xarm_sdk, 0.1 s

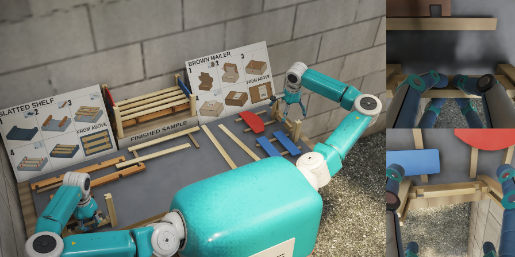R 464 -464 157, 18 -8 -98, 67 -72 18, 126, tips 0 -73 123, 72 0 123, 0 72 123, -72 0 123. L 300 448 76, 0 -1 -100, 72 -70 0, 13, tips 0 12 123, 13 0 122, 0 -15 123, -15 0 123. Base. Camera -669 468 1293, 69 -30 -66, -41 -91 -2
right.set_servo_cartesian([464.3, -463.8, 156.6, 169.6, -4.5, 44.1])
right.set_gripper_position(850)
right.move_thumb(0.0, -72.6, 123.2)
right.move_index(72.4, 0.0, 123.3)
right.move_middle(0.0, 72.4, 123.3)
right.move_ring(-72.4, 0.0, 123.3)
left.set_servo_cartesian([299.9, 447.8, 75.7, 179.7, 0.5, 45.8])
left.set_gripper_position(90)
left.move_thumb(0.0, 12.2, 122.7)
left.move_index(13.1, 0.0, 122.4)
left.move_middle(0.0, -14.6, 122.7)
left.move_ring(-14.8, 0.0, 122.8)
base.move(0.0, 0.0, 0.0)

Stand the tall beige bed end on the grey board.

right.set_servo_cartesian([464.2, -463.8, 156.6, 169.6, -4.5, 44.1])
right.move_middle(0.0, 72.3, 123.3)
left.set_servo_cartesian([301.0, 444.9, 88.2, 179.7, 0.5, 47.3])
left.set_gripper_position(0)
left.move_thumb(0.0, -9.9, 108.5)
left.move_index(-15.5, 0.0, 101.5)
left.move_middle(0.0, 15.4, 101.7)
left.move_ring(16.2, 0.0, 100.9)
base.move(-0.1, 0.0, 0.0)
